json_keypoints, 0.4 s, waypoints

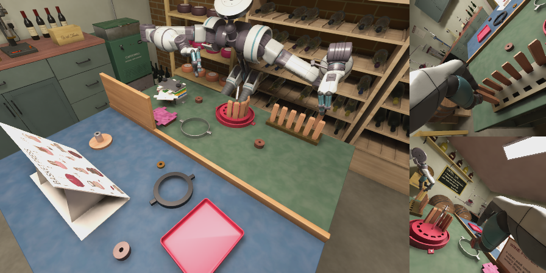R 654 108 194, 38 60 -71, 39 59 71, 24, tips 21 27 153, 22 89 154, 8 54 93. L 530 748 150, 5 28 -96, -99 -8 -8, 0, tips 22 -47 153, 25 -72 154, 9 -54 88. Base. Camera 1450 778 660, -58 -45 -67, -62 79 1
{"right": {"points": [608.1, 36.3, 278.8, 645.7, 94.8, 178.6, 662.7, 120.7, 209.7], "thumb": [21.2, 27.1, 153.5], "index": [22.1, 88.5, 154.3], "middle": [8.4, 54.3, 93.0]}, "left": {"points": [523.8, 713.9, 265.1, 519.9, 746.9, 149.3, 539.8, 748.6, 150.9], "thumb": [21.8, -46.8, 152.5], "index": [24.5, -72.3, 154.1], "middle": [8.9, -53.9, 88.0]}, "base": [0.0, 0.0, 0.000]}

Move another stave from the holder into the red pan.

{"right": {"points": [607.9, 35.8, 278.9, 645.6, 94.5, 178.9, 662.5, 120.1, 209.7], "thumb": [21.5, 26.9, 153.2], "index": [22.1, 88.8, 154.5], "middle": [8.4, 54.3, 93.3]}, "left": {"points": [510.7, 615.2, 299.0, 510.3, 648.1, 183.2, 530.4, 647.2, 184.6], "thumb": [23.7, -63.3, 146.5], "index": [27.1, -56.1, 148.0], "middle": [8.9, -53.9, 82.0]}}
